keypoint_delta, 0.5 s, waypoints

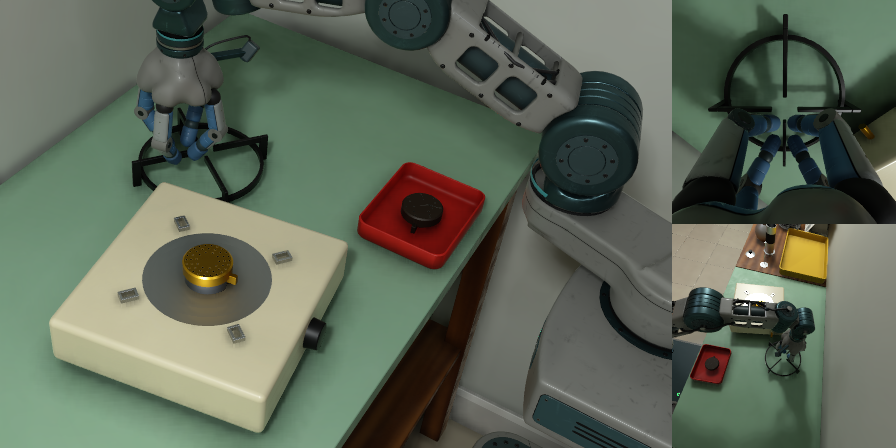R -127 855 1074, 0 100 0, -33 0 -94, 21, tips 0 -20 158, 20 0 158, 0 20 157, -19 0 158. Camera 912, 7 67 74, 99 -10 0

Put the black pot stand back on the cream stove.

R500510500499500496501500504t500501500i500500500m500500500r500500500
